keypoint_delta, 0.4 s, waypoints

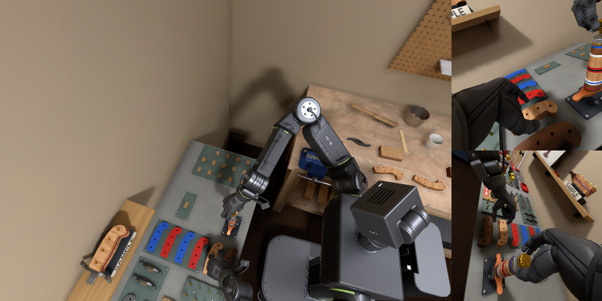R 24 937 277, 5 100 2, -87 5 -49, 33, tips 11 18 105, 20 62 106, 5 64 105, -8 35 48, -18 35 43. L -35 1039 127, 10 92 39, 93 5 -37, 24, tips 13 -14 104, 13 -64 106, 6 -36 62, -8 -34 55, -18 -33 50. Base. Camera 1122, -1 86 51, 100 1 0

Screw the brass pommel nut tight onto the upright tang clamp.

R500500503447502513540498484t501504500i500490500m500492500r500499507l500498506 L500500500499501501499501501t500500500i500500500m500500500r500500499l500500500 B500500500
